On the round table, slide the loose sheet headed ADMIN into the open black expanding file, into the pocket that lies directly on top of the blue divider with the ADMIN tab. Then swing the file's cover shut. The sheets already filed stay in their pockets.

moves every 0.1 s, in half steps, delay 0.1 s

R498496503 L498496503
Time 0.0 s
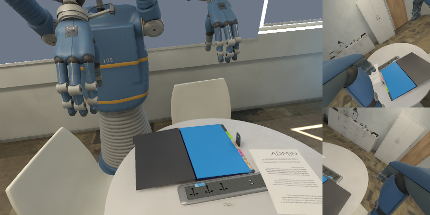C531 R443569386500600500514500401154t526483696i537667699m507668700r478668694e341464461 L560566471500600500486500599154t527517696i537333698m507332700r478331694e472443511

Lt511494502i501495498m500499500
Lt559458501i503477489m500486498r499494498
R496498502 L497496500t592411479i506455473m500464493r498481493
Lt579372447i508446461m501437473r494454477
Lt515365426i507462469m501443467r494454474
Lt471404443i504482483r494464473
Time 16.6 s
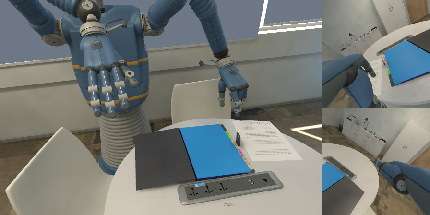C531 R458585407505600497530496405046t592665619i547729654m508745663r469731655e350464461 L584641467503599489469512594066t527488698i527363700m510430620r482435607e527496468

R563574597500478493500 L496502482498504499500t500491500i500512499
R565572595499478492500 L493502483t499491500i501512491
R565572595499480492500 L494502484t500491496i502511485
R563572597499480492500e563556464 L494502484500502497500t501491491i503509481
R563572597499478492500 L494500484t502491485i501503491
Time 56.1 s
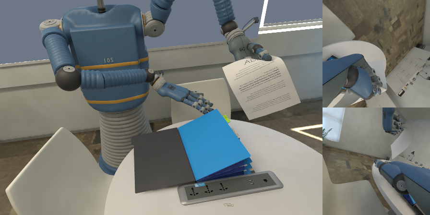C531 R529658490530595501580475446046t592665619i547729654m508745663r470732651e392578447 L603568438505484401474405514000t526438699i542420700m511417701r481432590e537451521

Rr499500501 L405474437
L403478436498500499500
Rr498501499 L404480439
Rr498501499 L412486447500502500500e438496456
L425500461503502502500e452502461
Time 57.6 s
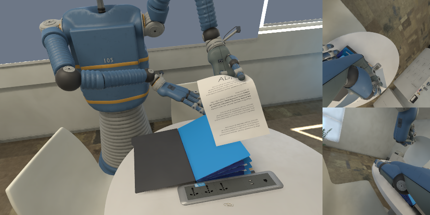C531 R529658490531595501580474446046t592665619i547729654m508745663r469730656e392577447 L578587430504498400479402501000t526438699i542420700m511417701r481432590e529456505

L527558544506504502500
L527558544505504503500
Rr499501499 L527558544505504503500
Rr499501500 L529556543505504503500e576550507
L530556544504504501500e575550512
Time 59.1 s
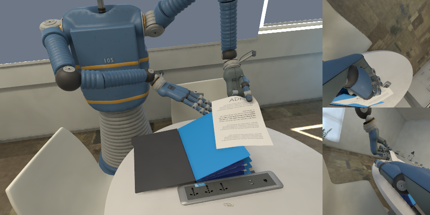C531 R530658490531595501580475446046t592665619i547729654m508745663r469731655e392578447 L601623449492503400486401498000t526438699i542419700m511417701r481432590e568486511

Rr498502497 L537530507
L525520506
Rr499501498
Rr499501499
Rr499500500
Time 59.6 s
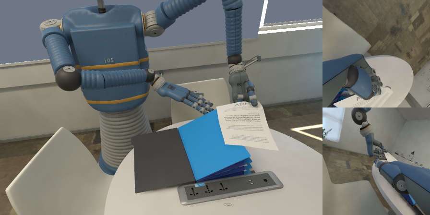C531 R530658490531595501580474446046t592665619i547729654m508745663r469732653e392577447 L607628450492503400486401499000t526438699i542419700m511417701r481432590e572491511

Rr499500500 L497494500
Rr499500500
Rr499500500
Rr498500501 L500496500
L500498500
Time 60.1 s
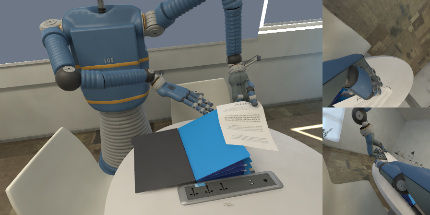C531 R530658490531595501580475446046t592665619i547729654m508745663r470730656e392577447 L607628449492503400486401498000t526438699i542419700m511417701r481432590e571491511

Rr498502499
hold
Rr498503497
Rr498503496
Rr499501498
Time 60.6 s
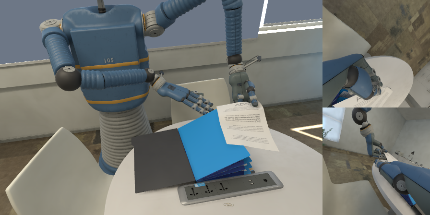C531 R530658490531595501580475446046t592665619i547729654m508745663r469731656e392577447 L607628449492503400486401498000t526438699i542419700m511417701r481432590e572491511

Rr499502497
Rr499501498 L503500502500500503500
Rr499504494 L517508504499502504500
L525516506501502506500
Rr499505492 L530520507501504506500
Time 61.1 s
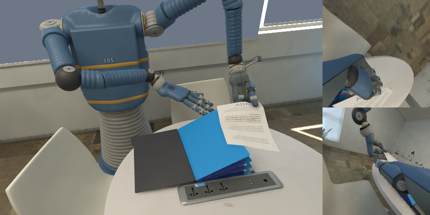C531 R529658490531595501580475446046t592665619i547729654m508745663r469728660e392577447 L609629449492503400487401498000t526438699i542419700m511417701r481432590e573493512

Rr499506491 L527516507
Rr499506490 L520510507
Rr499506490 L509504504500500500500
Rr498506489
Rr498503493 L499498502
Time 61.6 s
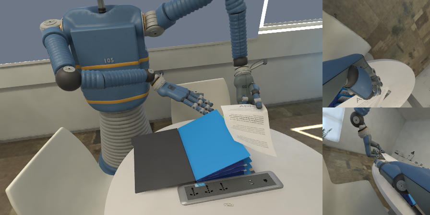C531 R530658490531595501580475446046t592665619i547729654m508745663r469732653e392578447 L614633450490503401490401498000t526438699i542419700m511417701r481432590e576497513

Rr498506489
Rr498504493
Rr499501498
Rr499499502
Rr499499503
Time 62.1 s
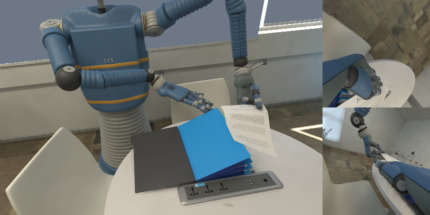C531 R530658490531595501580474446046t592665619i547729654m508745663r469736645e392577447 L614633450490503401490401498000t526438699i542419700m511417701r481432590e576497513

Rr499499503
Rr498499503
Rr498499503
Rr498499502
Rr498499502
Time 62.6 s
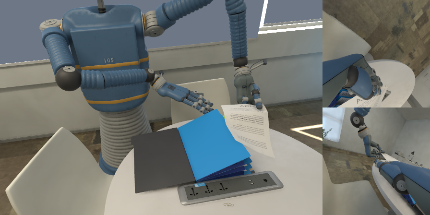C531 R530658490531595501580474446046t592665619i547729654m508745663r469732652e392577447 L614633450490503401490401498000t526438699i542419700m511417701r481432590e576497513

Rr499499503
Rr499499503
hold
Rr499501499
hold
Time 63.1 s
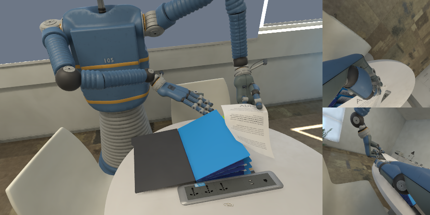C531 R530658490531595501580475446046t592665619i547729654m508745663r469729658e392577447 L614633450490503401490401498000t526438699i542419700m511417701r481432590e576497513

hold
Rr498502497 L502498501
Rr498503497 L506500502502500501500
Rr498503496 L512502504500500503500
L515502503500502503500
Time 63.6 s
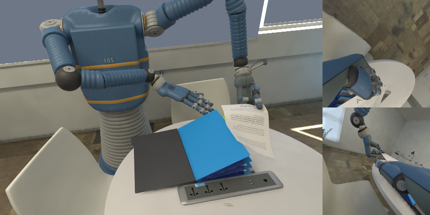C531 R530658490531595501580475446046t592665619i547729654m508745663r469732656e392577447 L615634450490504401490401497000t526438699i542419700m511417701r481432590e576497513

Rr499501498 L518502503
L520502502500502503500e511526495
L520502502
Rr499505493 L519502504
Rr499506492 L515502503502500501500
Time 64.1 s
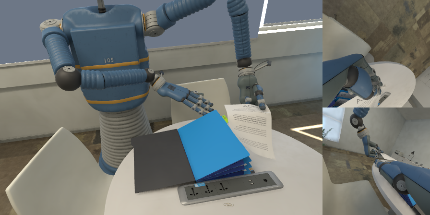C531 R530658490531595501580475446046t592665619i547729654m508745663r469728660e392577447 L619635450489504401492400497000t526438699i542419700m511417701r481432590e578500514

Rr499506491 L510502503
Rr499506490 L506498502
Rr499506490
Rr499505490
Rr499503493
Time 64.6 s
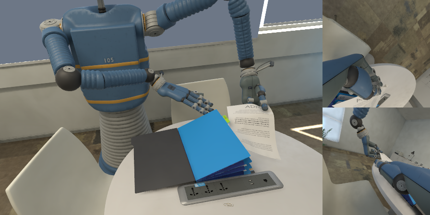C531 R530658490531595501580475446046t592665619i547729654m508745663r469733652e392577447 L622636451489504401493400497000t526438699i542419700m511417701r481432590e579501514

Rr499499498
Rr499501498
Rr499501499
Rr499502500
hold
